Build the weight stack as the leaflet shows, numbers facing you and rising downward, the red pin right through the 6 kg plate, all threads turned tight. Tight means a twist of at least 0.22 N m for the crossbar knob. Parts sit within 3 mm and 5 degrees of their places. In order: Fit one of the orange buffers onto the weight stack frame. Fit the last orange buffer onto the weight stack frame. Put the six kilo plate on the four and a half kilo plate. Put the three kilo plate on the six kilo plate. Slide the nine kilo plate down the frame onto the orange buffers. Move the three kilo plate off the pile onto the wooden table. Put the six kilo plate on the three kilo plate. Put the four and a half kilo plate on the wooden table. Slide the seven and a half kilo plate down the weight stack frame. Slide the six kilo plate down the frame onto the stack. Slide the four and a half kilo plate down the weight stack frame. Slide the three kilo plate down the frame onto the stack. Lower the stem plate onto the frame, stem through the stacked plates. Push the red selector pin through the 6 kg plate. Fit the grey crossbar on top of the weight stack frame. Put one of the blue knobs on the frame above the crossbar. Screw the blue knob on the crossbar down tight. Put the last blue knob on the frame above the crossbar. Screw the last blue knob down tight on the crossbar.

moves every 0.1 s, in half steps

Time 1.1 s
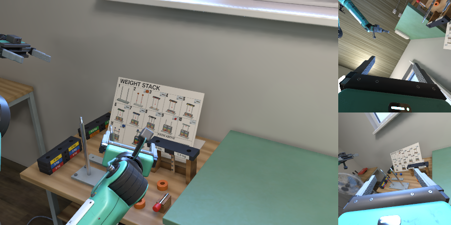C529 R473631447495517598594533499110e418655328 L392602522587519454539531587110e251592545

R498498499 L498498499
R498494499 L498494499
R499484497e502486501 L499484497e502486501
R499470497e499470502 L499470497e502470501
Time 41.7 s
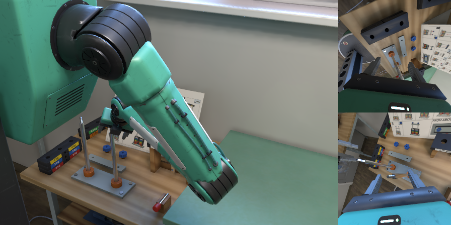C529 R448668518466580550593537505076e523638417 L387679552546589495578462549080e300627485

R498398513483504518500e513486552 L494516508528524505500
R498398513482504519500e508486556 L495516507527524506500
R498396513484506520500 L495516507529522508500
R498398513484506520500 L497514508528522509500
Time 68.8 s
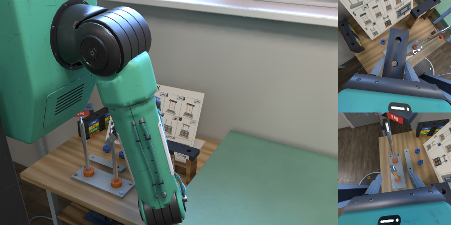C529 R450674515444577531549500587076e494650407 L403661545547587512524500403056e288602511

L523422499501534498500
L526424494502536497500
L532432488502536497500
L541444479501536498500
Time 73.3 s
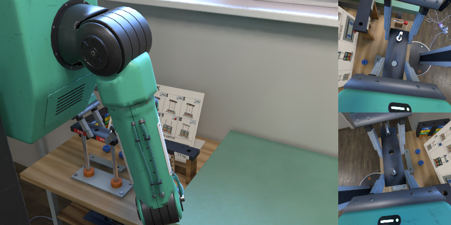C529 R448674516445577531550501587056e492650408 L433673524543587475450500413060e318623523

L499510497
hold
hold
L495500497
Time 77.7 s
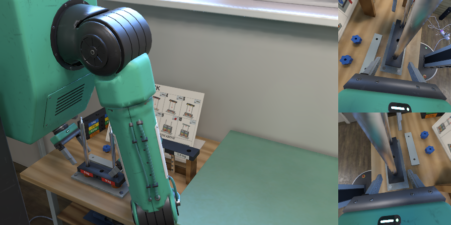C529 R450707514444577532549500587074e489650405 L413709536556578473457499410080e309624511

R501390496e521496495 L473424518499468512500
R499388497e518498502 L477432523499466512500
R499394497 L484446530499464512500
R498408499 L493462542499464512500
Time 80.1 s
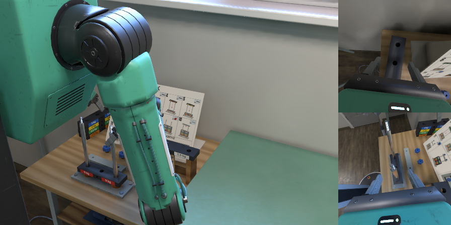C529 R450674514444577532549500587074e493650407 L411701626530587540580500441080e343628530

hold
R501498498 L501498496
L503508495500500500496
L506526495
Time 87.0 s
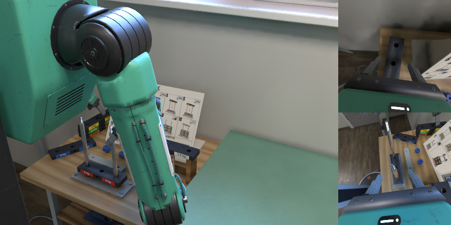C529 R450674514444577532549500587074e493650407 L412706625530586540580500440080e347630528

L499508497500500500496
L499528497
L499538497
L499538497
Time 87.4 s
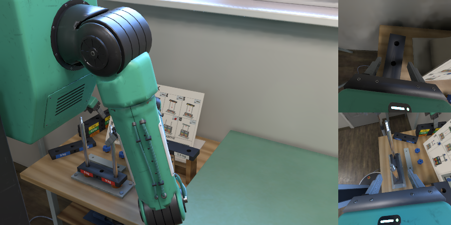C529 R450674514444577532549500587074e493650407 L412711625530587540580500440076e350631529

L499534497
L499530497
L499520497
hold
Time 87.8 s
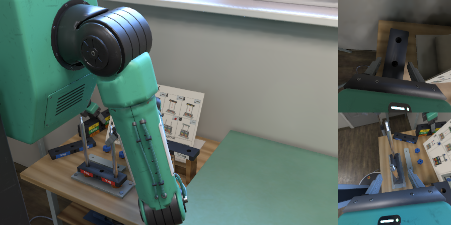C529 R450674515444577532549500587074e493650407 L412718625530587540580500440076e354631529

hold
L499496497500500500460
L499496497500500500460
L501496498500500500460
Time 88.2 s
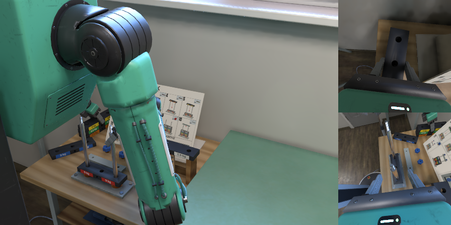C529 R450674514444577532549500587074e493650407 L412718625530587540580500440057e354631529

L501496498500500500490
L501496498500500500490
L501496498500500500490
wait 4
L501482496
L498470489
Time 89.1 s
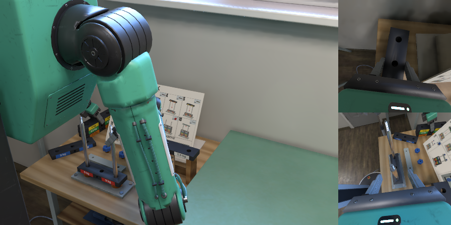C529 R450674515444577532549500587074e493650407 L412718624529587539580500441056e354631529

L500470468503508499500
L500480444504518498500
L488492419501522498500
L476500415501524498500
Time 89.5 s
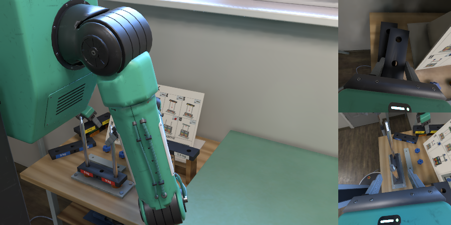C529 R450674515444577532549500587074e493650406 L410717612534587535572500431056e343634523

L458502420501522498500e426500466
L443498427503518499500e419492469
L438490424503516499500e413486467
L443490417500516500500e418482463
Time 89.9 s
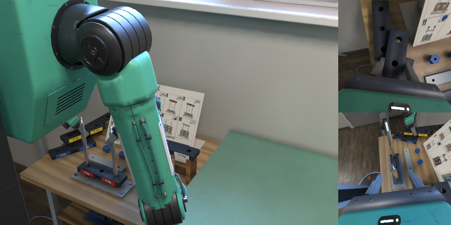C529 R450674515444577532549500587074e493650407 L399718595539587531562500421056e325632514

L451490420500516500500e429480469
L459492428500514500500e440480474
L472502445501512498500e462486484
L487512462501508498500e486496493
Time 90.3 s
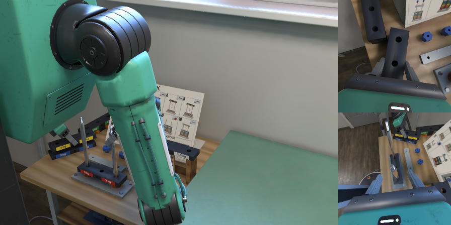C529 R450674515444577532549500587074e494650407 L391720582542587526553500415056e312628507

L494514481501504498500e498502499
L497508493e508506503
L498498499e504502505
Le504500505
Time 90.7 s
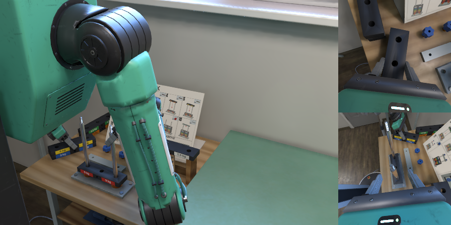C529 R450674515444577532549500587074e494650407 L391723581543587526552500415056e313629507

hold
hold
L499500497502500501518
hold
L501500496500500500500
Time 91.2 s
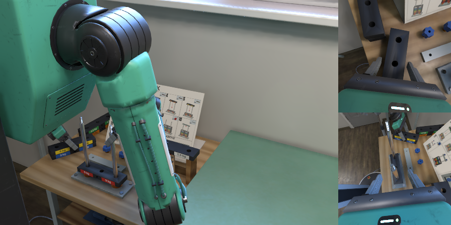C529 R450674514444577532549500587074e494650407 L391723581543587527552500415074e313629507

L499502494
L499486497
L499456497
L518436502500494500506
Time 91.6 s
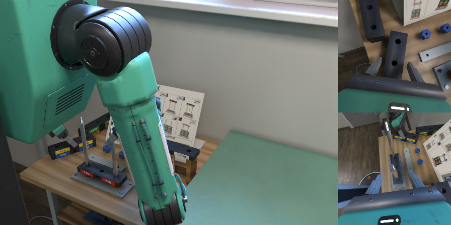C529 R450674515444577532549500587074e493650407 L391718581542587526553500415074e311628507

L550434512500484500500
L571442531499474502500
L572452554501468503500
L553460575502470501500
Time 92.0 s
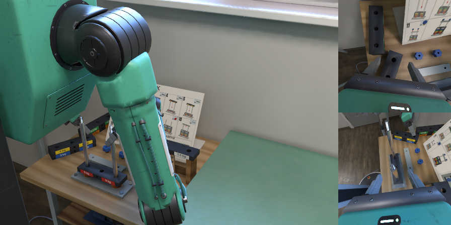C529 R450674514444577532549500587074e494650407 L405706590536587534568500427080e319632508

L524466592500478500500
L509474603500484500500
L514488607501486498500
L522504602501486498500
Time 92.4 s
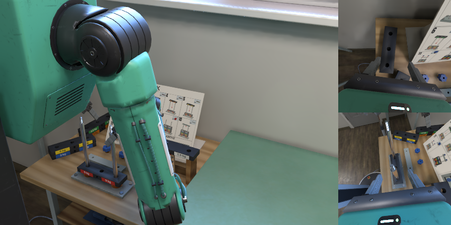C529 R450674515444577532549500587074e493650407 L407703610532587538576500435080e333633519

L528516594502486501500
L522526571502490501500
L512538532
L501534506
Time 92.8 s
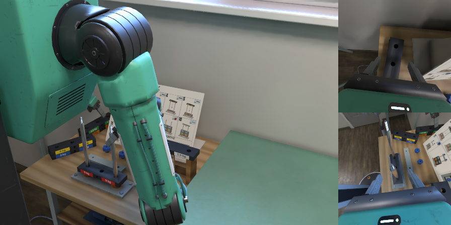C529 R450674515444577532549500587074e493650407 L412709625530587540580500441080e349631528

L498516496
hold
hold
hold
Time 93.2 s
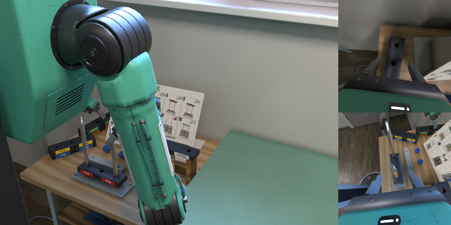C529 R450674514444577532549500587074e493650407 L412711625530587540580500441080e350631528

L502516497500500500496
L501534496
L501540496
L499534497
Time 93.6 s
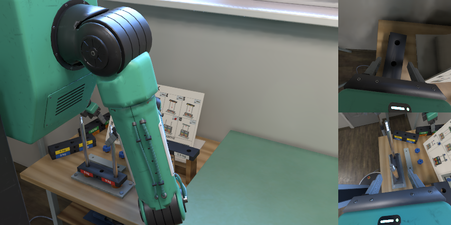C529 R450674515444577532549500587074e493650407 L412718625530587540580500440076e354631529

L501528498
L499526497
L501516496
hold
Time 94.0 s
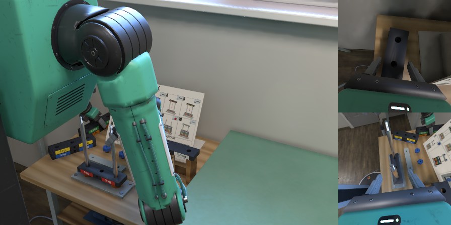C529 R450674515444577532549500587074e493650407 L412724625530587540580500440076e359631529

hold
L499496497501502498460
L499496497501502498460
L499496497500500500460
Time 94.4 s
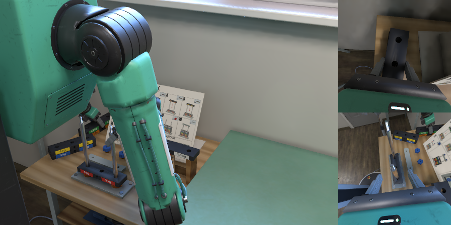C529 R450674515444577532549500587074e493650407 L412723625530586540580500440056e358631529

L501496498500500500460
L501496498500500500490
L501496498500500500490
L501496498500500500490
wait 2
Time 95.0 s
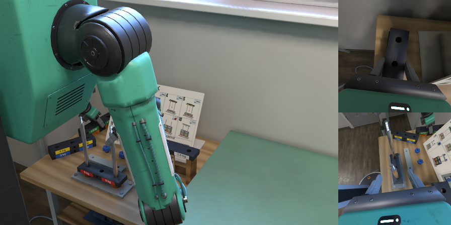C529 R450674515444577532549500587074e493650407 L412723625530587540580500440056e358631529

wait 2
L500482500500502500500
L497468501500504500500
L492454487503508499500
L486448464504510498500
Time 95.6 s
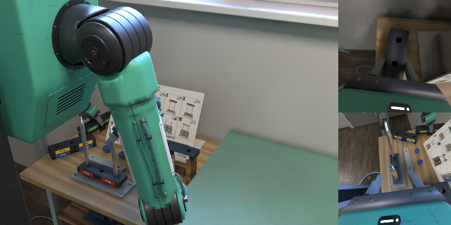C529 R450674515444577532549500587074e493650407 L411720625531587538578500437056e354632528

L478444434503508499500
L477448421503506499500
L476460415501506498500
L475470417501508498500
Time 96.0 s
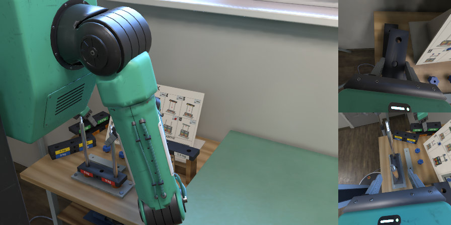C529 R450674514444577532549500587074e493650406 L406713609533587537574500433056e335634517

L473474416501508498500
L471476412501508498500
L469480411501510498500
L467482410503510499500
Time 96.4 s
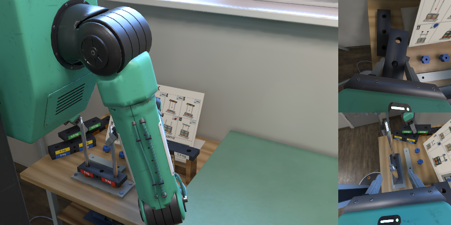C529 R450674515444577532549500587074e494650407 L400710593535587535571500429056e319633506

L466488411503510499500
L466490411501510498500
L465496413501510498500
L467502414501510498500
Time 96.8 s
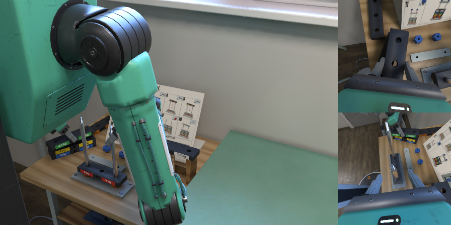C529 R450674515444577532549500587074e494650407 L392710572538587532564500423056e306629496

L467508417501510498500
L467514421501508498500
L467520424500508500500
L468526427502508501500
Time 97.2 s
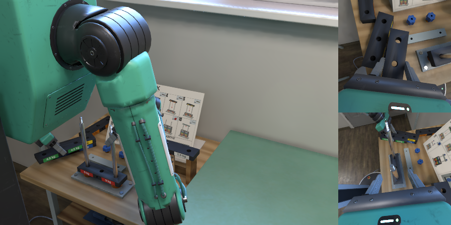C529 R450674515444577532549500587074e494650407 L386714557541586530560500420056e298625487

L470528434502508501500
L474530443500510500500
L482530466500510500500
L493528485500506500500
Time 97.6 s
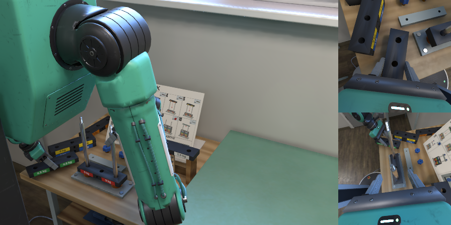C529 R450674514444577532549500587074e494650407 L379724544542587527553500415056e295623484

L498520496
L499510497
L499500494501500498500
hold
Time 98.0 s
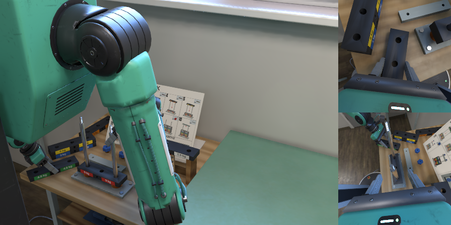C529 R450674515444577532549500587074e494650407 L380728544543586526552500415056e296624485

hold
hold
L501504496500500500518
hold
L501504496
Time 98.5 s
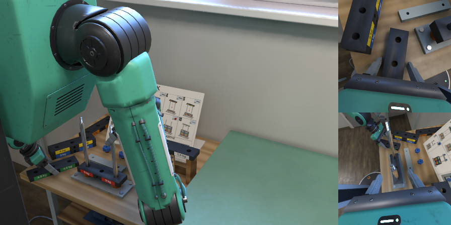C529 R450674514444577532549500587074e494650407 L380728544543586526552500415074e297624485

hold
L499482497
L501454498
L508430506501496503506
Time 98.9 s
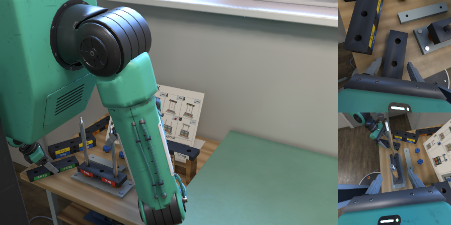C529 R450674515444577532549500587074e494650407 L380724544543586526552500415074e295623485

L525418520501486503500
L541428543500478500500
L551454571500478500500
L554476591500480500500
